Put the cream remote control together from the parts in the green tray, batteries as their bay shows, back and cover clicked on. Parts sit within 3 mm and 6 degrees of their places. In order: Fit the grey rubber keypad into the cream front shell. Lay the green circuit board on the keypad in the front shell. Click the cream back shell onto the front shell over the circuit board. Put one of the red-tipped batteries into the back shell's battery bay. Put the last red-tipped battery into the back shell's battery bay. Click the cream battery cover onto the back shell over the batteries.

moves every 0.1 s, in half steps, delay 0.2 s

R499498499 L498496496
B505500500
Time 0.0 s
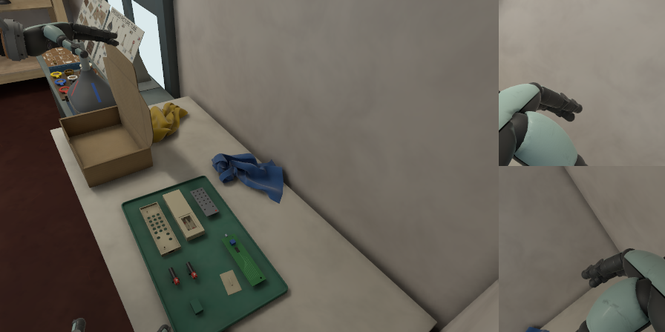C540 R468599288507515599600501493081t513490603i518589604m503590605e398651233 L433556393597517483483495402081t513510603i518411604m503411605e339596406

R498496496 B519501500
B533503500
B542503501
B543503501
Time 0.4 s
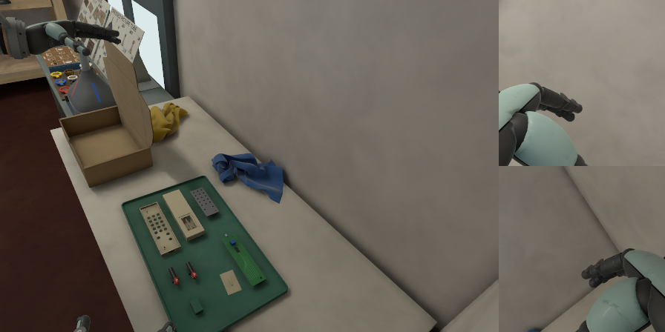C540 R471598288507515599600500493081t513490603i518589604m503590605e402651234 L436555394597516483483496402081t513510603i518411604m503411605e342596407

B535503500
B519502500
L474486490
hold
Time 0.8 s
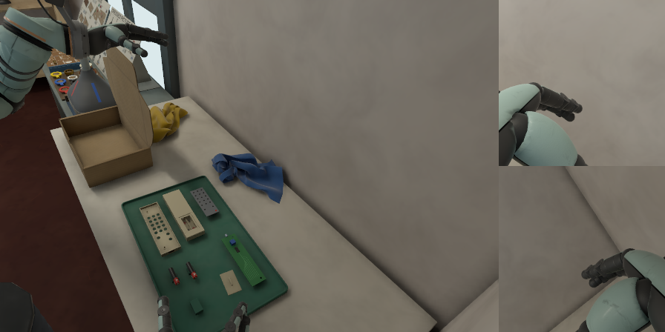C540 R491600296506516599600502493081t513490603i518589604m503590605e418651240 L457558402597518483483495402081t513510603i518411604m503411605e358596413

hold
hold
hold
hold
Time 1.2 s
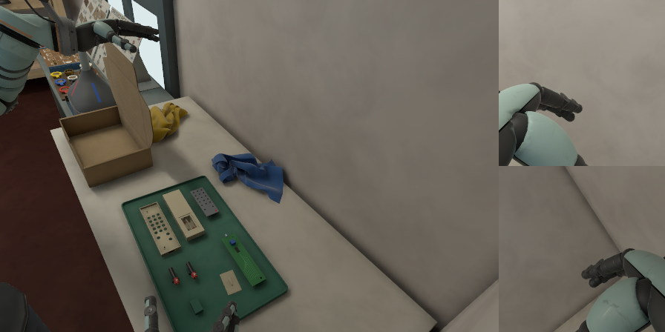C540 R487598295506515599600501493081t513490603i518589604m503590605e419651240 L452556401597516483483495402081t513510603i518411604m503411605e359596413

hold
hold
hold
L500498497
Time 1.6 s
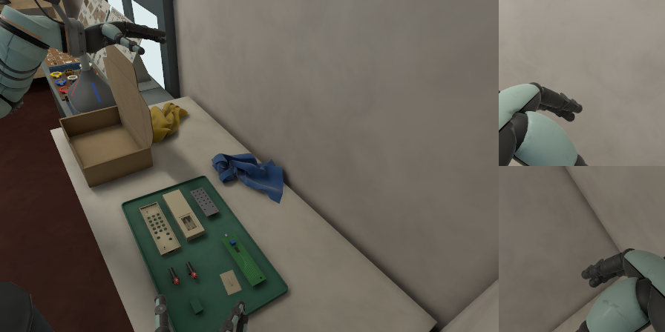C540 R489599295506515599600501493081t513490603i518589604m503590605e419651240 L454556401597517483483495402081t513510603i518411604m503411605e359596413

L507506498502502504500t500494501i500506501m500506500
L513516501505502510500t500489501i500511501m500512500
L521536500508504518500t500489501i500513501m500512500
L531556501510508525500t500488500i500511500m500512500
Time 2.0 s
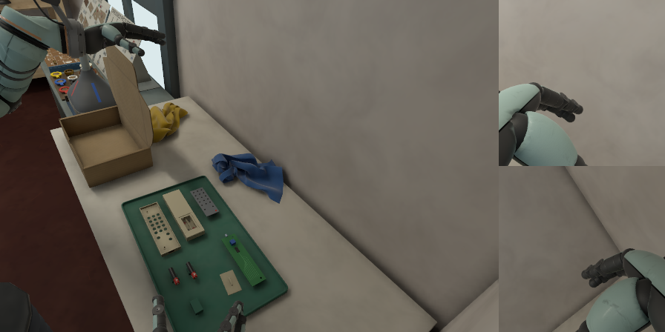C540 R489599295506515599600501493081t513490603i518589604m503590605e419651240 L455558401597519482483496402080t513507604i518415605m503414605e359596413

L538576505513510533500t500496500i500502500m500501500
L541590505516514539500t501480499i500512500m500507500
L541598502518516540500t500497500i500503500m500504500
L538602502518516540500t500499500i500503500m500505500
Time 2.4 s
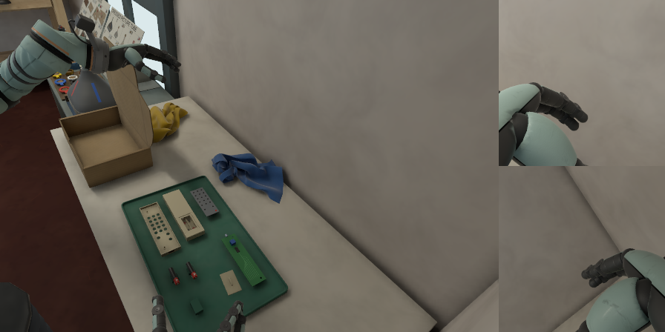C540 R489599295506515599600501493081t513490603i518589604m503590605e419651240 L464576403587545478475500403053t513492605i518428606m504425605e360593414

L534606501518518540500
L530606500519522539500
L525608499522524539500e534514501
L522608496522524539500e538526500
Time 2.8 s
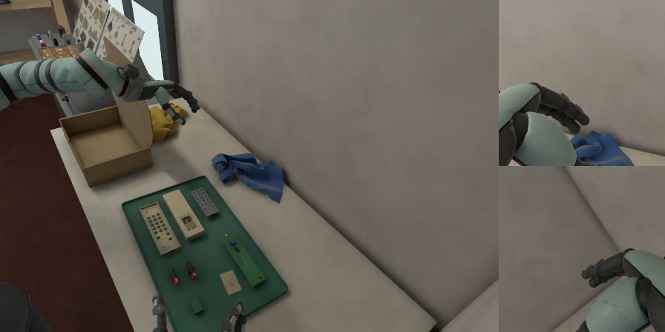C540 R489599295506515599600501493081t513490603i518589604m503590605e419651240 L472602403566571475461504408048t513491605i518431606m504430605e365590415

L521608495522528539500e541530497
L518608495525532538500e545536492
L518610495527534538500
L518606495532536537500
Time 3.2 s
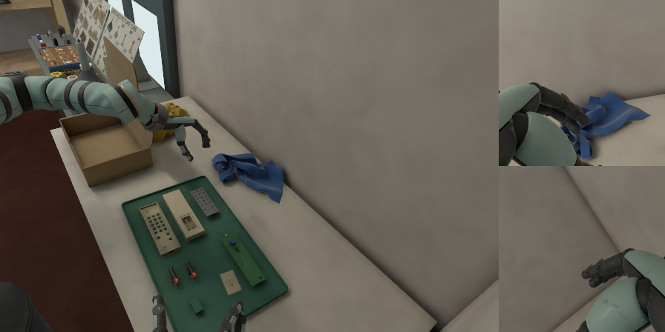C540 R489599295506515599600501493081t513490603i518589604m503590605e419651241 L475624403540589478444505418048t513491605i518431606m504430605e372595415

L520590496531538534500
L518572498528536528500
L514546499524526519500
L508522500515516511500
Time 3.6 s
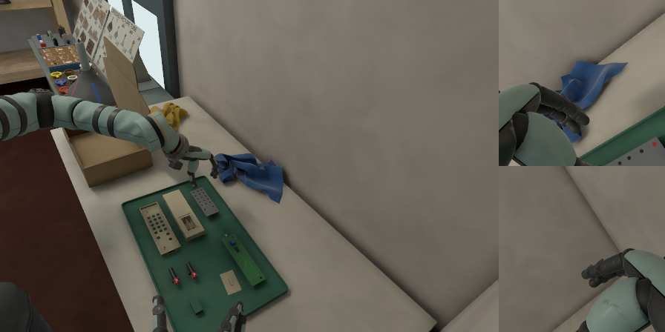C540 R489599295506515599600501493081t513490603i518589604m503590605e419651241 L479647404510599492422503438048t513491605i518431606m504430605e382603412

L501508499
L500498497503502500500
hold
hold
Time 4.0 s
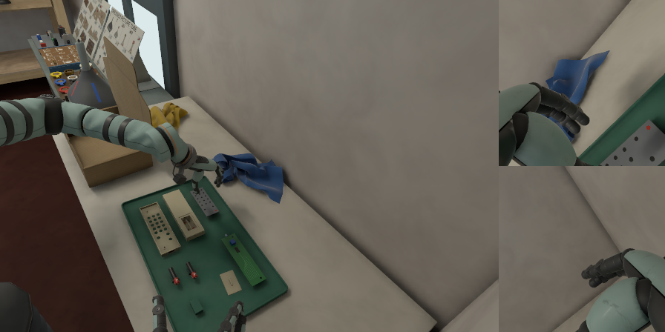C540 R489599295506515599600501493081t513490603i518589604m503590605e419651240 L480653404502600501416502447048t513491605i518431606m504430605e387606410

L499496499
hold
L497502497
L491514495
L487524494
L488530495
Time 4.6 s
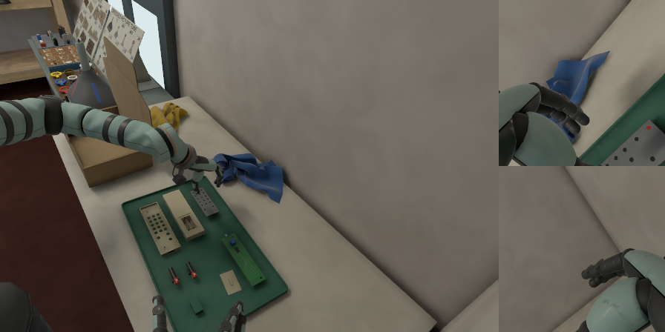C540 R489599295506515599600501493081t513490603i518589604m503590605e419651240 L480653404502600502415503447048t513491605i518431606m504430605e387606410

L491530495
L493530496500498500500
L496526496
L500518497500500500500
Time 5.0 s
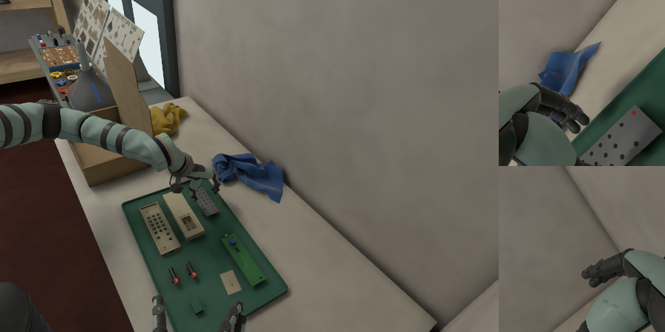C540 R489599295506515599600501493081t513490603i518589604m503590605e419651240 L478660403502600502415503447048t513491605i518431606m504430605e385609409

L499510499
hold
hold
Lt500498500i500502500m500503500
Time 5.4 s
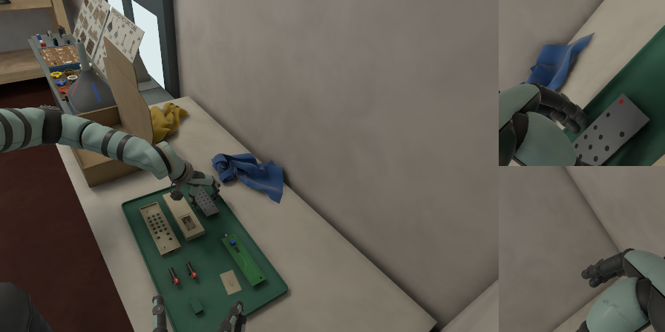C540 R489599295506515599600501493081t513490603i518589604m503590605e419651240 L478665403502600501416502446048t513491605i518431606m504430605e385612408

Lt500496500i500504500m500505500
Li500505500m500505500
Lt500496500i500506500m500505500
Lt500496500i500506500m500505500
Lt500496500i500507500m500505500
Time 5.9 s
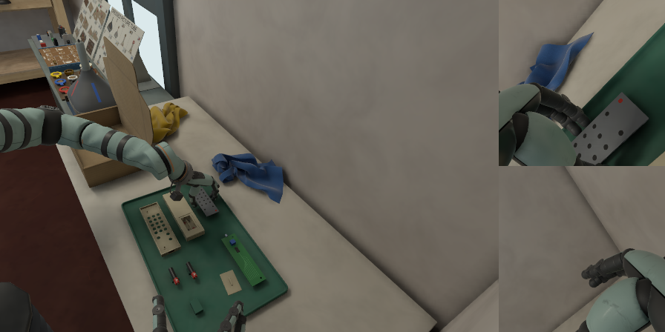C540 R489599295506515599600501493081t513490603i518589604m503590605e419651240 L478665403502600501416503446041t513488605i518434606m504434605e385612408

Lt500501500i500502500m500506500
Lt500498499i500503499m500501499
Lt500497499
Lt500495499i500503499
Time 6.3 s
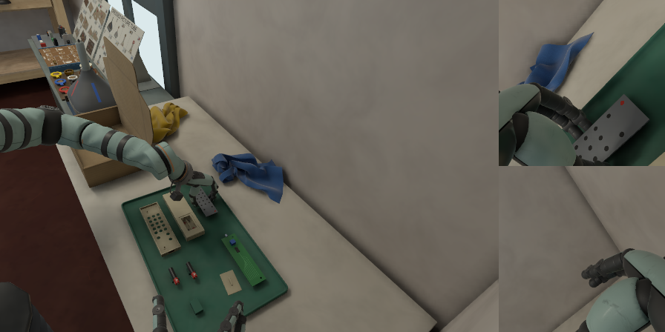C540 R489599295506515599600501493081t513490603i518589604m503590605e419651240 L478665403502600501416503446034t513487605i518440606m504440606e385612408

Lm500501500
Lt500497500
Lt500498500
hold
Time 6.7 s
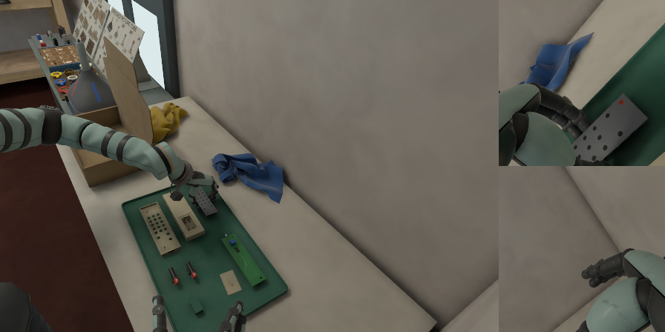C540 R489599295506515599600501493081t513490603i518589604m503590605e419651240 L478665403502600501416503446032t513485604i518441605m504440605e385612408

hold
hold
L498494496
hold
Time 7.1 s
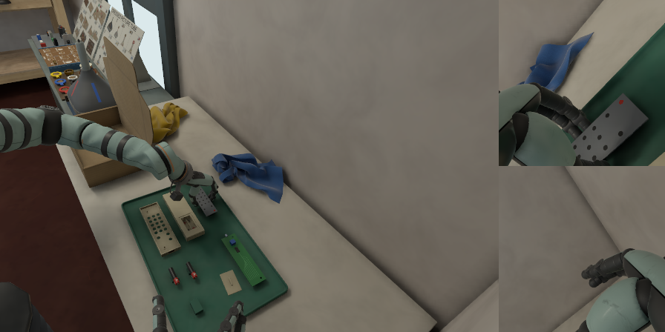C540 R489599295506515599600501493081t513490603i518589604m503590605e419651240 L478665403502600501416503446031t513485604i518442605m504440605e385612408

hold
hold
L499482499
L497468497
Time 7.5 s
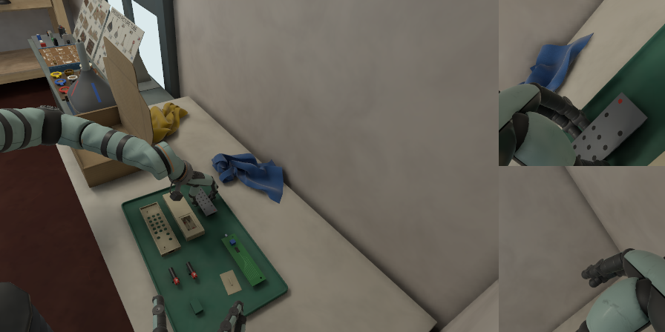C540 R489599295506515599600501493081t513490603i518589604m503590605e419651240 L478665403502600501416503446031t513485604i518442605m504440605e385612408

L488458489
L473454476
L451468459i500501500
L432484441
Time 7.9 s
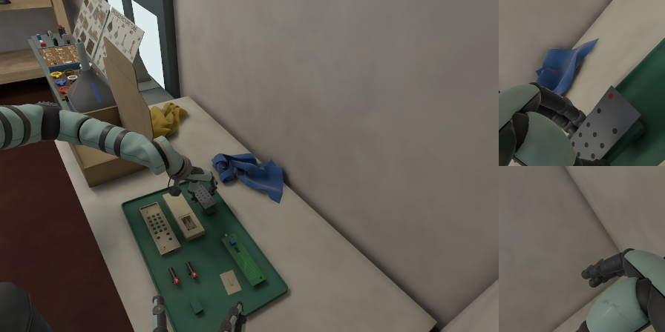C540 R489599295506515599600501493081t513490603i518589604m503590605e419651240 L476658401502600501416503446029t513484604i518443605m504440605e383608410

L419494429t500499500
L416498426e459494503
L427504437i500501500
L445512450m500501500
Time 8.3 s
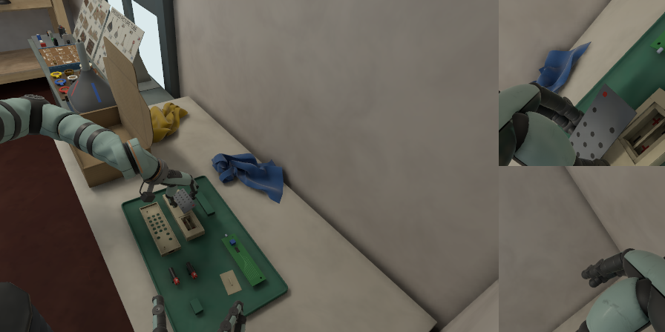C540 R489599295506515599600501493081t513490603i518589604m503590605e419651240 L463655390503600502416503446029t513484604i518443605m504441605e375607411

L467516470
L487516488t500498500
L495508493499500501500
Li500501500
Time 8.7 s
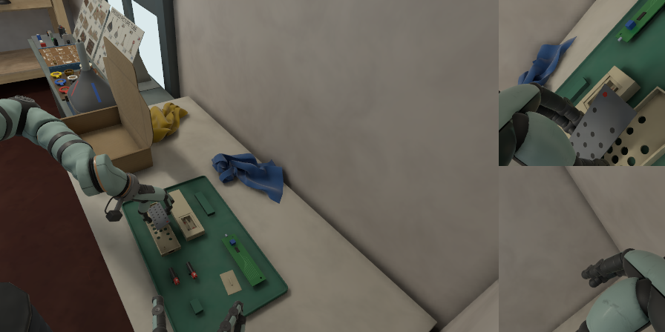C540 R489599295506515599600501493081t513490603i518589604m503590605e419651240 L451658380503600502416503446028t513484604i518444605m504441605e369609410

hold
Li500502500
L499498499m500501500
L501504499507504504500
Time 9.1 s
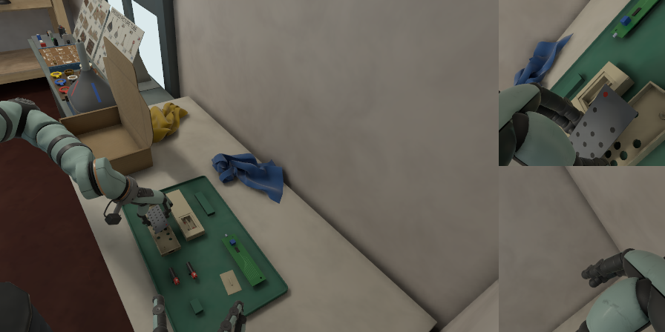C540 R489599295506515599600501493081t513490603i518589604m503590605e419651240 L451659379502600501416502446027t513483604i518444605m504441605e369609410

L504510498514508505500t500498500
L503512500513506504500
L501514499510504504500
L501510499t500498500m500501500
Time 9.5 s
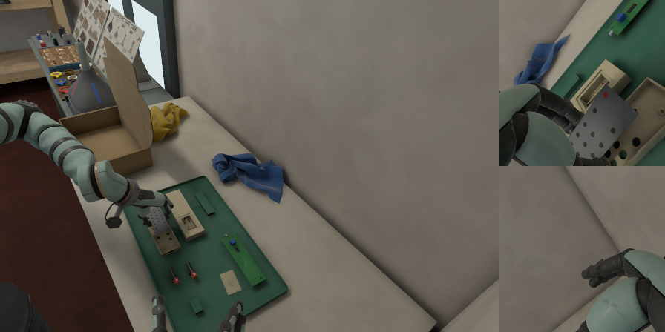C540 R489599295506515599600501493081t513490603i518589604m503590605e419651240 L451661380500600506414503449026t513483604i518445605m504442605e371611409

L500506497i500501500
L499502499
Lt500499500i500501500m500501500
Lt500498500i500501500m500501500
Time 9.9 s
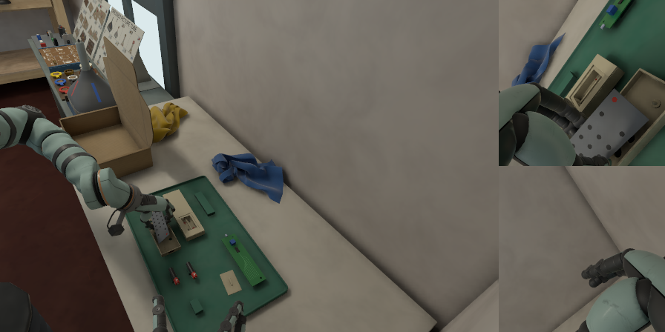C540 R489599295506515599600501493081t513490603i518589604m503590605e419651240 L451664380498599511413504451024t513481604i518446605m504443605e372613408

Lt500495500i500504500m500504500
Lt500495500m500504500
Lt499495500i500504500m500504500
Lt499495500i500505500m500504500
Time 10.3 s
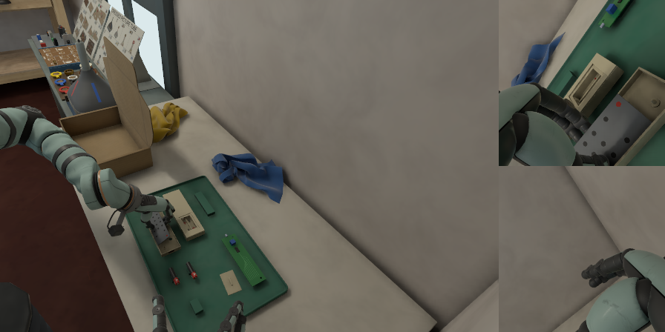C540 R489599295506515599600501493081t513490603i518589604m503590605e419651240 L451664380498599511413504451018t513478604i518448605m504445605e372613408

L498498496t500495500i500499500m500504500
L500498494500498500500t500499500i500499500m500504501
L501498496t500496499i500504499m500500499
Lm500500499
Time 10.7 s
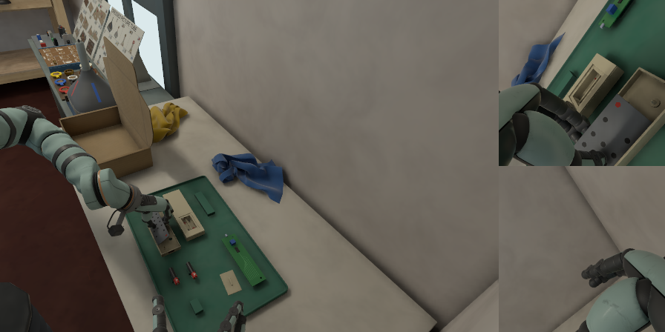C540 R489599295506515599600501493081t513490603i518589604m503590605e419651240 L451664380498599511413504450014t512475605i518449606m504449606e372614408

Li500504499
hold
Lt501497500i500501500
Lt500499500
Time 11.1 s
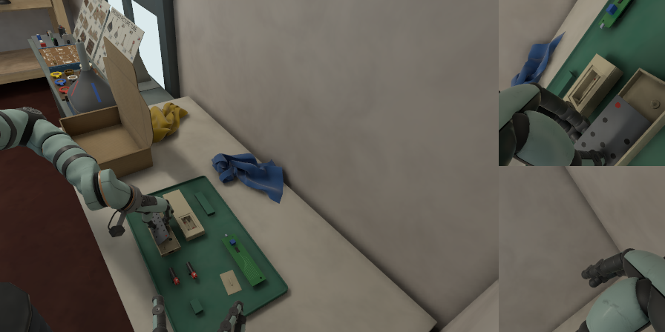C540 R489599295506515599600501493081t513490603i518589604m503590605e419651240 L452664380498599510414504450013t512475605i518450606m504449605e372614408

Lt500501500i500499500m500499500
Lt500502500m500498500
Lt500502500i500498500m500498500
Lt500503500i500497500m500497500
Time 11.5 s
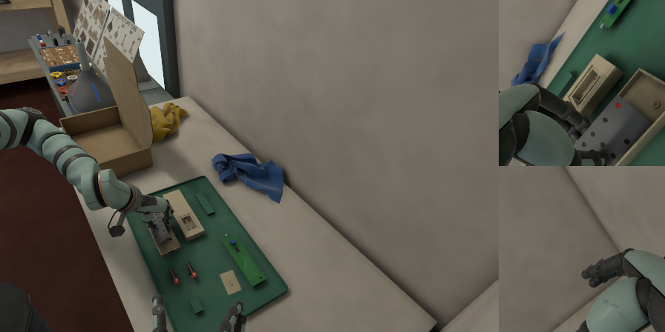C540 R489599295506515599600501493081t513490603i518589604m503590605e419651240 L452664380498599510414504450015t512476605i518449606m504448605e372614408

Lt500506500i500492500m500494500
Lt501512499i500488499m500489500
Lt501513499i500486499m500487500
Lt501510500i500488500
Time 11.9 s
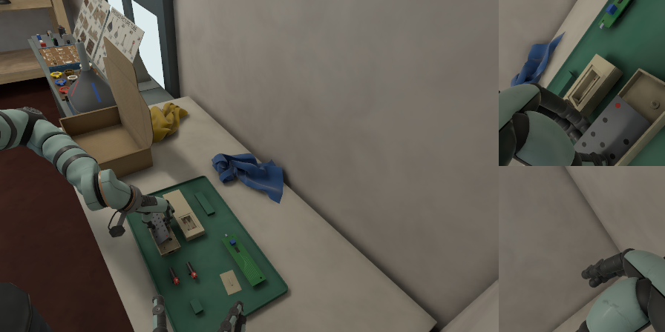C540 R489599295506515599600501493081t513490603i518589604m503590605e419651240 L452664380498599511414504450021t512479605i518446606m504444605e372614408

Lt500508500i500491500
Lt500503500i500497500
Li499500500
Li500501500
